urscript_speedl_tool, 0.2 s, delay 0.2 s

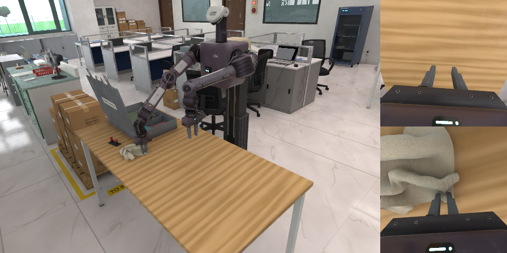R -351 860 1393, 0 100 0, 87 0 50, 14. L -21 662 1226, 0 100 1, -76 1 -64, 37. Base. Camera 1674, -2 44 90, 100 5 0

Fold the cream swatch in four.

speedl(in_tool([-0.002, -0.001, 0.002, 0.02, -0.01, 0.00]), a=5) # right
rq_move(236) # right
speedl(in_tool([0.000, 0.000, 0.000, 0.00, 0.00, 0.00]), a=5) # left
rq_move(170) # left
set_base([0.000, 0.000, 0.00])
